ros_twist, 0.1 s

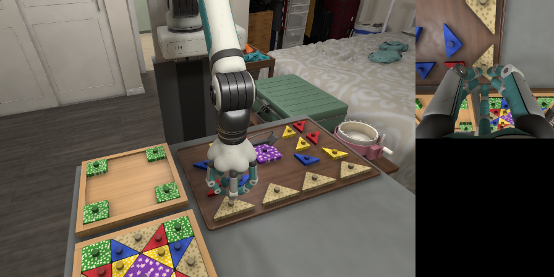R 713 -27 83, 0 0 -100, 64 -77 0, 25, tips 0 -21 146, 20 -7 147, 12 16 147, -12 17 147, -20 -7 146. Base. Camera 1124 -172 537, -80 18 -58, 25 97 -4

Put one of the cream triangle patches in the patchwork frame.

twist: {linear: {x: -0.004, y: 0.001, z: -0.092}, angular: {x: 0.00, y: 0.00, z: 0.00}}
gripper: {position: 0.025}
thumb: {thumb_x: 0.000, thumb_y: 0.000, thumb_z: 0.000}
index: {index_x: 0.000, index_y: 0.000, index_z: 0.000}
middle: {middle_x: 0.000, middle_y: 0.000, middle_z: 0.000}
ring: {ring_x: 0.000, ring_y: 0.000, ring_z: 0.000}
little: {little_x: 0.000, little_y: 0.000, little_z: 0.000}
cmd_vel: {linear: {x: 0.000, y: 0.000}, angular: {z: 0.00}}
